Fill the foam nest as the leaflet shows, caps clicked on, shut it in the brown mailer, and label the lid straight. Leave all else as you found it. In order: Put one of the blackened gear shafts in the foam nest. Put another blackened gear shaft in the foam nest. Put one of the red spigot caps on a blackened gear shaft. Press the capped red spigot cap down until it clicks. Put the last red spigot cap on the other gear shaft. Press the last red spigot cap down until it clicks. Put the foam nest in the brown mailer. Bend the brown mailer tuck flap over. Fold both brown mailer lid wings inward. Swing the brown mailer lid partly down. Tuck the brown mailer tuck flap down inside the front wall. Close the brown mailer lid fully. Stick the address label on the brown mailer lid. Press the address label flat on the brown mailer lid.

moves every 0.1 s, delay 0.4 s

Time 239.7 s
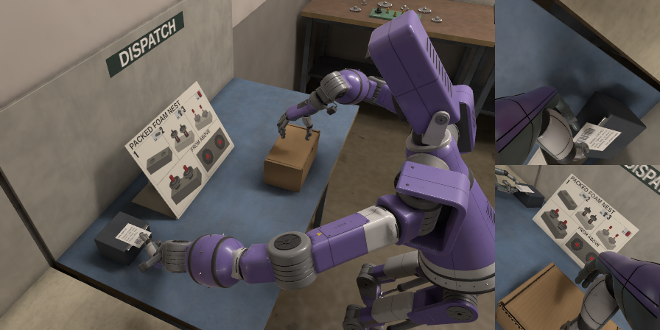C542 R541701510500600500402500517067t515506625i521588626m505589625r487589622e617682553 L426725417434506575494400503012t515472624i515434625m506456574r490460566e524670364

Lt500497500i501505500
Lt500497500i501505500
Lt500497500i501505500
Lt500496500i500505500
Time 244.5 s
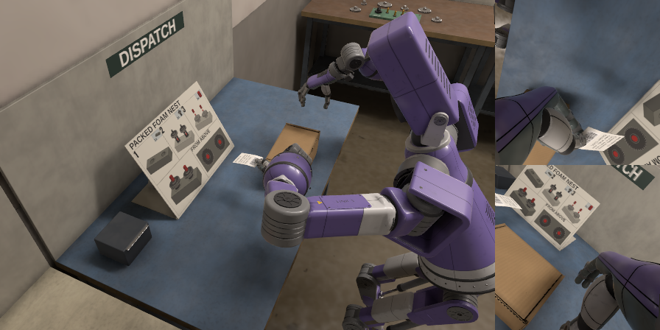C542 R562695551500600500403500524067t515506625i521588626m505589625r487589622e656670556 L512707484443520580473404505000t516460624i518450625m506455563r490457556e520653378

L539489535494498492500
L536489534492497490500
L531489531489495486500
L525492525487495484500
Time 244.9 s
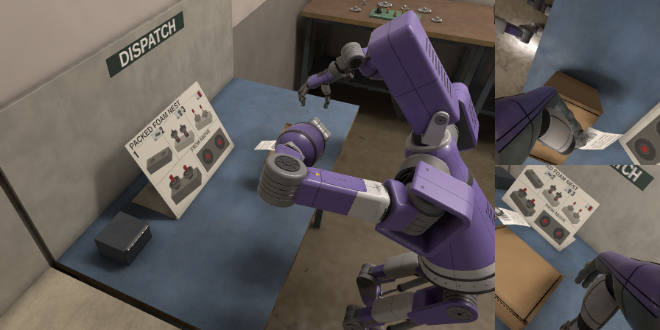C542 R562695551500600500403500524067t515506625i521588626m505589625r487589622e656670556 L529703499444531577464407511000t516460624i518450625m506455563r490457556e519647400

L514496514492497490500
L504499504
L499500499500500499500
L499500499
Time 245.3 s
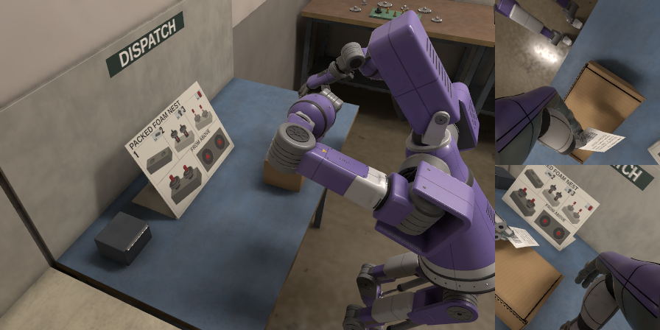C542 R562695551500600500403500524067t515506625i521588626m505589625r487589622e656670556 L544699513447551568447418521000t516460624i518450625m506455563r490457556e526642422

L500500500
L500501500
L501508500502498495500
L503515499504496489500
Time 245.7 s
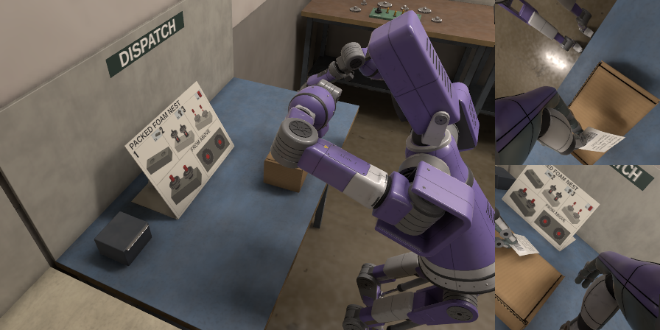C542 R562695551500600500403500524067t515506625i521588626m505589625r487589622e656670556 L546698515450558564442422524000t516460624i518450625m506455563r490457556e528643427

L504517498503496487500
L504516498501498488500
L504514499499499489500
L503512499498499490500e498512500
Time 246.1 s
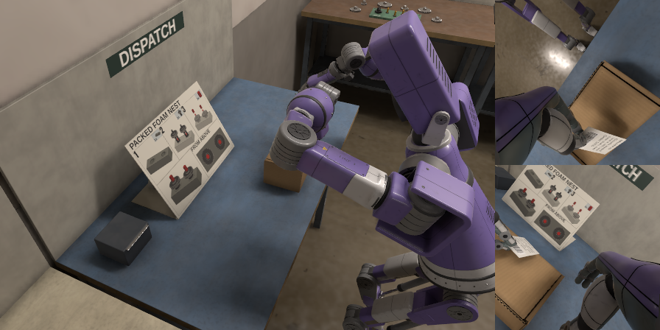C542 R562695551500600500403500524067t515506625i521588626m505589625r487589622e656670556 L547700515451559564439424522000t516460624i518450625m506455563r490457556e527644427

L501510499497500490500e499509501
L500510500496500490500e499512501
L499509501496500491500
L499508501496500491500
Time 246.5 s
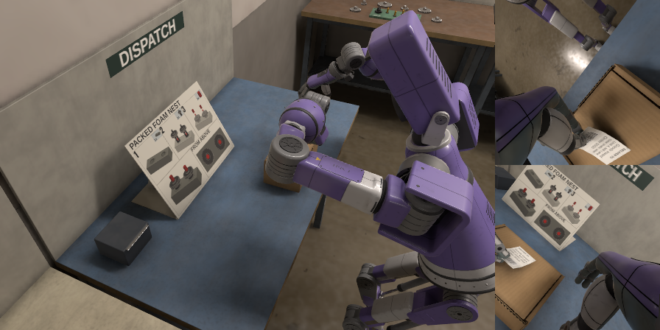C542 R562695551500600500403500524067t515506625i521588626m505589625r487589622e656670556 L549708514460567563424438518000t516460624i518450625m506455563r490457556e524652424

L499505500
hold
L499502500500500500500
hold
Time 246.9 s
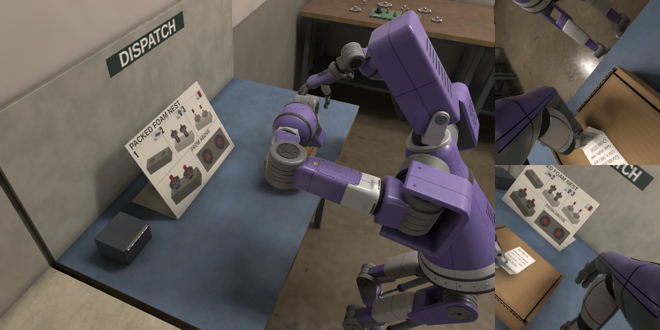C542 R562695551500600500403500524067t515506625i521588626m505589625r487589622e656670556 L549712514469574559417449521000t516460624i518450625m506455563r490457556e524657424

hold
L499498500t505489496i500509496
L499496500t504492497i501507497
Lt501497499i500503499
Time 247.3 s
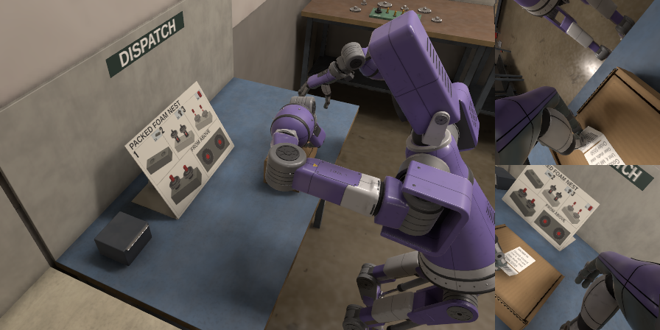C542 R562695551500600500403500524067t515506625i521588626m505589625r487589622e656670556 L550713514473577558414454522000t516460624i518450625m506455563r490457556e524659424

Lt500501500i501500500
Lt500502500i500499500
Lt500502500
Lt500503500i500498500
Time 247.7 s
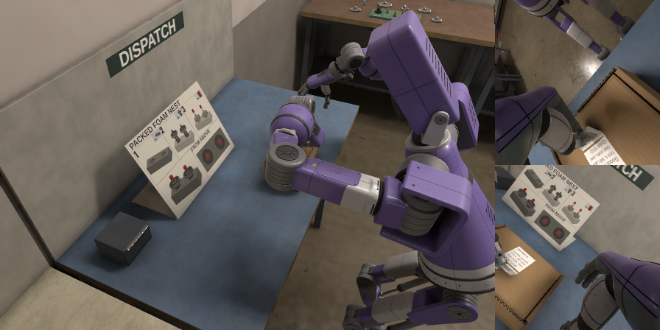C542 R562695551500600500403500524067t515506625i521588626m505589625r487589622e656670556 L549712514473577558414454522000t516460624i517449625m506455563r490457556e524659424

Lt500506500i499493500m500500502r500501502
Lt500507501i498488500m500501505r500501505
Lt500504500i498488499m500502507r500503506
Li498490500m500500505r500502507
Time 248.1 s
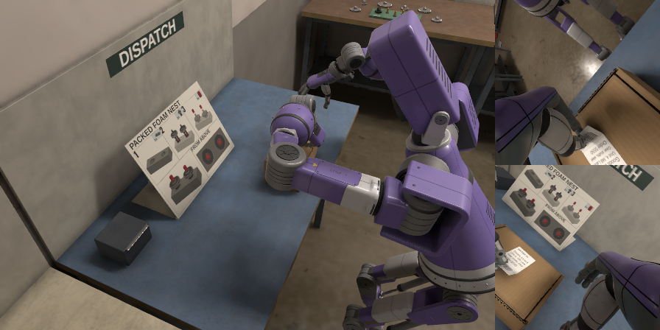C542 R562695551500600500403500524067t515506625i521588626m505589625r487589622e656670556 L549712514473577558414453522000t516462624i518448625m506455563r490457556e524659424

Li498491500m500499504r500501505
Li498493501m500500502r500500504
Li499499501m500501503
Lt499500501i500504501m500500502
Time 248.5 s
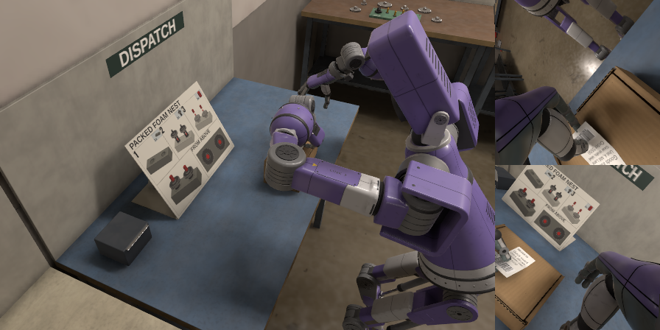C542 R562695551500600500403500524067t515506625i521588626m505589625r487589622e656670556 L549712514473577558414453522004t515468624i517441625m506457568r490458560e524659424

Li501506500m500500502
hold
L501500500
L506498498
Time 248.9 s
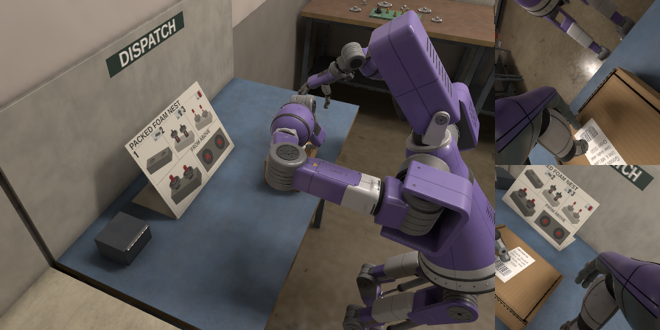C542 R562695551500600500403500524067t515506625i521588626m505589625r487589622e656670556 L549712514473577558414453522008t516468624i515433625m507457573r490460566e524659424

R498501497t500501500i500498500m499497500r500497500 L512496495
R490505484498502497500i500499500m499499500r500496500 L516492493
R481509470496504494500t500506500i500497500m500498500 L517488490
R474511461496504493500t500503500m500497500 L508488480503502499500
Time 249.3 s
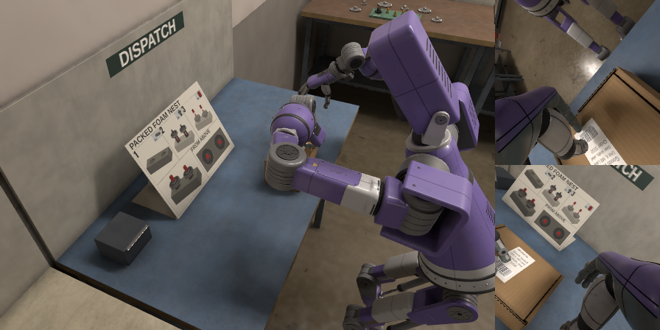C542 R562695551500600500403500524067t515506625i521588626m505589625r487589622e656670556 L550712514473577558414453522005t515468625i516438625m507457574r490460566e524659424

R473512457497503494500m500498500e448516499 L498491468506503498500
R473512456498503494500m500498500e448512495 L488494458506503498500
R474511458499504494500t500503500i500498500e448511491 L483496454504503499500
R477512463500505494500t500500499i500499500e451509488 L480497453502502499500
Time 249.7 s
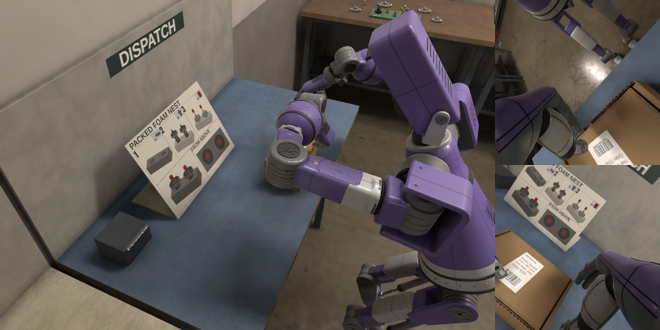C542 R557698542505600496404506528062t515509625i521586626m504587625r487585622e648674557 L557708510473576559414453522005t515468625i516439625m507457574r490460566e524656423

R481513471501505494500 L479499453501501499500
R489508483500503496500t500498500i500501500 L479498452501500500500
R497502494500501498500 L480498453501500500500
L480497453e511503445
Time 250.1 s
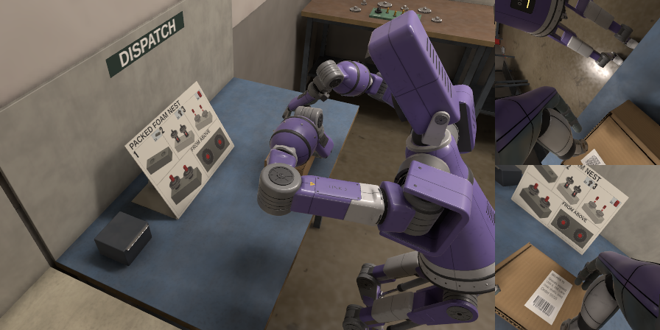C542 R546703523514599492407516533058t515511625i521584626m504584625r487585622e624680555 L551705492477572566414453522005t515468625i516439625m507457574r490460566e518657403

L480497453e515501449
L480497453499499500500e519501451
L480497453e522502455
L480498452498499500500e524501459
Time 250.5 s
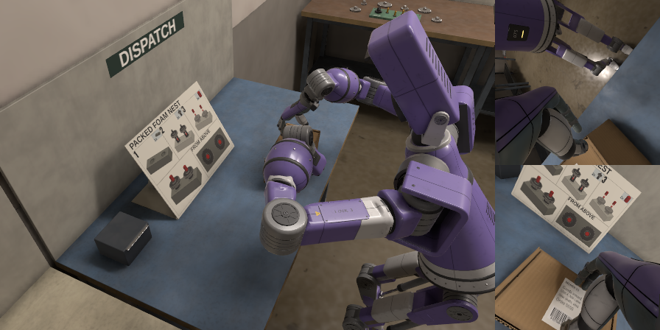C542 R542706517519598492409521537060t515509624i521584626m504584625r487585622e613682551 L542704471478570568414453521005t515468625i516439625m507457574r490460566e519660378

L480498452497499500500
L481496453497498500500
L482497454496497501500
L484499459494496501500
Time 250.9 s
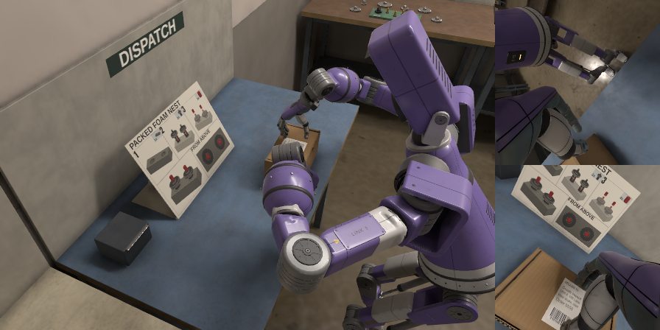C542 R542706517519598492409521537060t515509625i521584626m504584625r487585622e613682551 L534703450477571567414453520005t515468625i516439625m507457574r490460566e528660356

L487500467492495501500
L492500481494496501500
hold
L499500500
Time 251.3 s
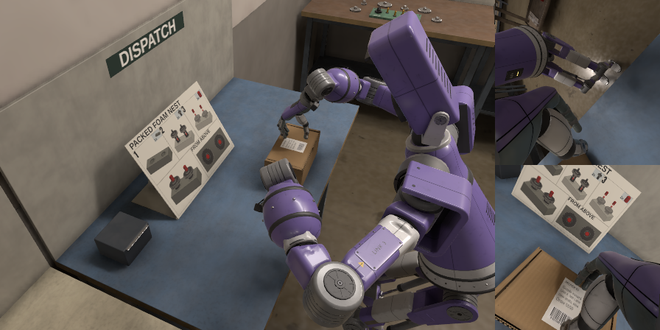C542 R542706517519598492409521537060t515509625i521584626m504584625r487585622e613682551 L526702429474574563414453520005t515468625i516439625m507457574r490460566e540661340

hold
hold
hold
R499507501
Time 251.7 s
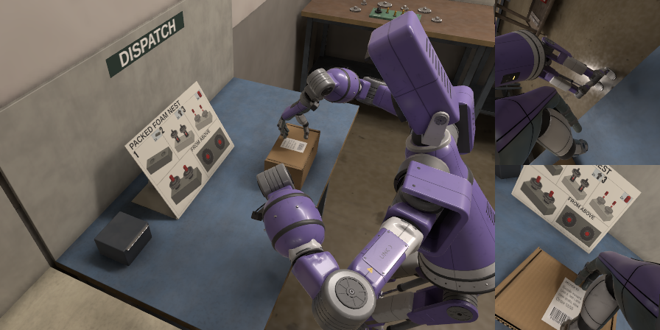C542 R542706517519598492409521537060t515509625i521584626m504584625r487585622e613682551 L523702422471577557413454519005t515468625i516439625m507457574r490460566e544661336

R499514502
R500516502
R502514502
R508509498
R514503495
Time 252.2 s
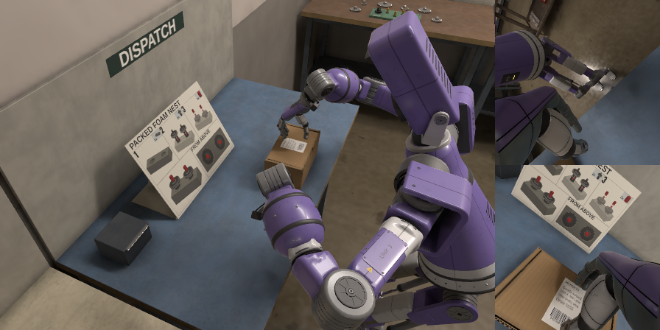C542 R542707517519598492409521537060t515509625i521584626m504584625r487585622e613683551 L523702422471577557413454519005t515468625i516439625m507457574r490460566e543661336

R518503493
R519502492i500498500
R520502492
R519502493
